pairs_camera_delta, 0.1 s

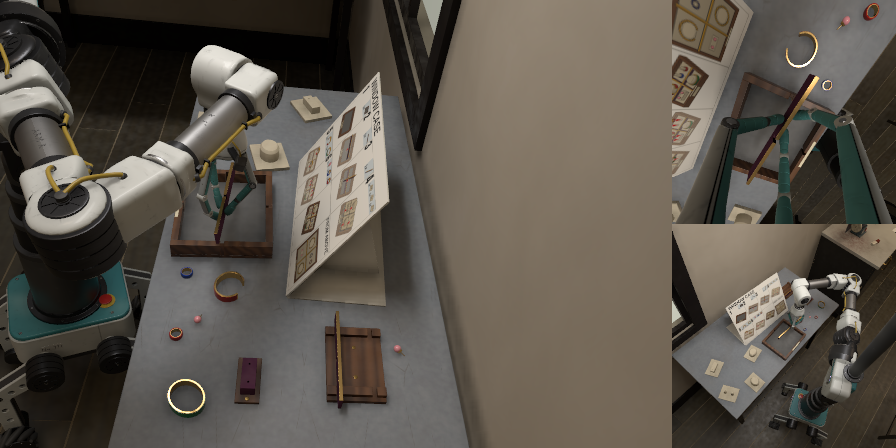R -216 -28 1149, -11 72 68, -99 -10 -6, 15, tips 0 -6 199, 15 9 199, -16 9 200. Base. Camera 1707, 12 -72 -68

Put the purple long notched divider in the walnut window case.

position x=-6 y=-18 z=+43 rotation rx=+1.4 ry=-7.3 rz=+1.4 grip=-15 thumb thumb_x=+0 thumb_y=+6 thumb_z=-2 index index_x=+0 index_y=-4 index_z=-1 middle middle_x=-1 middle_y=-3 middle_z=+0 | base forward=+0 left=+0 turn_left=+0.0
